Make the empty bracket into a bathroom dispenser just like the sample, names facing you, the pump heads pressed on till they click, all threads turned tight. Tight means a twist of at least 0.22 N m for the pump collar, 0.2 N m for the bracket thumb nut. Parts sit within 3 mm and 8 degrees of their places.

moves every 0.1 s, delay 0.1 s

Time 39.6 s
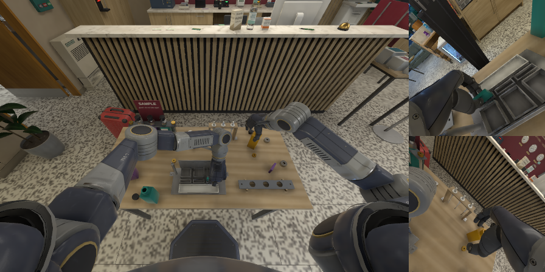C552 R558623348500600500483500599052t515513625i523580626m506580625r490540566l479539560e618590269 L513668312495599510513491599005t516465624i523444625m506446626r490457556l478458551e455590312 E500552

L500502495505500500500
L501501495
L502501496
L502500496
L501500499496500499500
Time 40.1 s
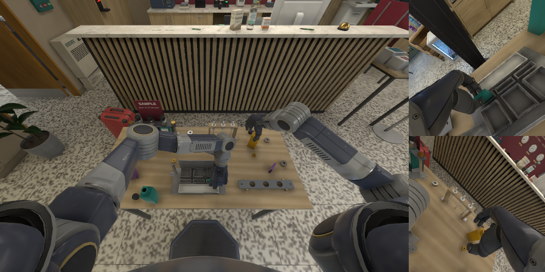C552 R558623348501600500483500599052t515513625i523580626m506580625r490540566l479539560e619590269 L514670310495599516513485598005t516465624i523444625m506446626r490457556l478458551e455590312 E500552

L499501502493500498500
L497503504490500497500e504503498
L496504506489500497500
L496503505491500497500
L497502503495500498500
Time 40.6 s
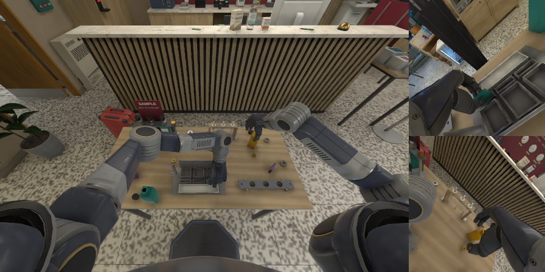C552 R558623348501600500483500599052t515513625i523580626m506580625r490540566l479539560e619590269 L514671312499600500513500599005t516465624i523444625m506446626r490457556l478458551e457592311 E500552

R499499499 L498501501498500499500
hold
hold
Lt499490497i499504499m499507496
Lt500496499i500501500m500502499
